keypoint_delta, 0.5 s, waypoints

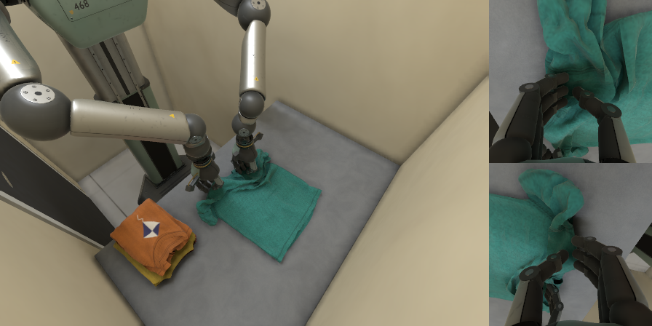R -132 734 412, 5 100 -1, -92 5 39, 5, tips 0 -12 145, 23 11 146, 0 10 146, -23 11 147. L -7 759 499, 2 100 -5, 72 -5 -69, 6, tips 0 12 145, 23 -11 147, 0 -11 147, -23 -11 146. Base. Camera 785, -1 82 57, 100 2 0

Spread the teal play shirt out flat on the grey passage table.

R501508503506499498497500499t500499500i500500500m500500500r500500500 L489501524501500496496500504t500501500i500500500m500500500r500499500 B500500500
